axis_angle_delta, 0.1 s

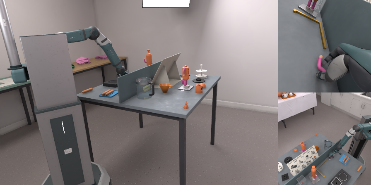R 139 -639 15, 10 0 -100, -4 -100 0, 14, tips 15 26 125, 15 67 126, 6 44 74. Base. Camera -1392 61 536, 85 -42 -31, -46 -88 -7

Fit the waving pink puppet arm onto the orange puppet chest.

position: 0.0 0.1 -0.1; rotation: 0.99 0.09 0.08 0.1; gripper: 0.8; thumb: 0.0 0.7 0.0; index: 0.0 -0.6 0.0; middle: 0.0 0.0 0.0
base: 0.0 0.0 0.0
